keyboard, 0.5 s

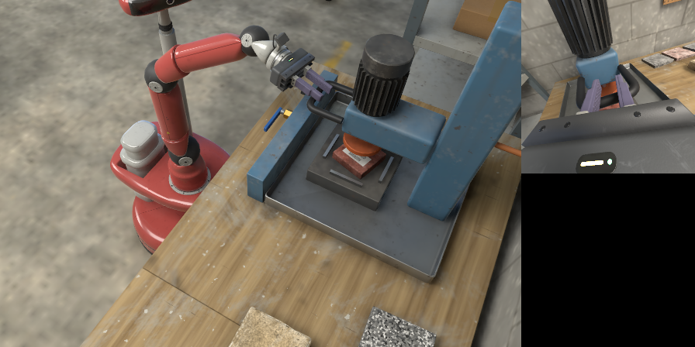R 152 755 792, 73 14 -66, -67 -3 -74, 27. Camera 1849, 0 81 59, 100 -1 0

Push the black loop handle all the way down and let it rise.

> f43 s1 i3 j4 x1
